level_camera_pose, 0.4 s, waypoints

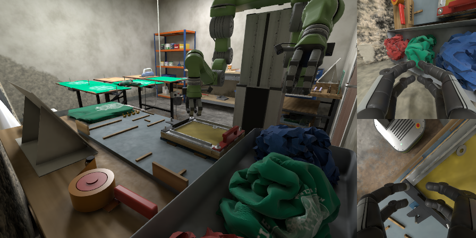R 69 266 806, 0 100 1, 14 1 -99, 34, tips 18 -25 131, 18 25 131, -18 25 130, -18 -25 130. L 307 75 449, -42 77 -49, 50 64 58, 3, tips 18 10 147, 18 -9 147, -18 -9 147, -18 9 147. Base. Camera 356, 0 33 94, 100 1 0
R517567451500600501514501401034t500500500i500500500m500500500r500500500 L577519362458577451550564558003t500500500i500500500m500500500r500500500 B500500500

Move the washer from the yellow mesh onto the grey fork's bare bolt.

R532567433500600500562500422034 Lt500500499r500501500
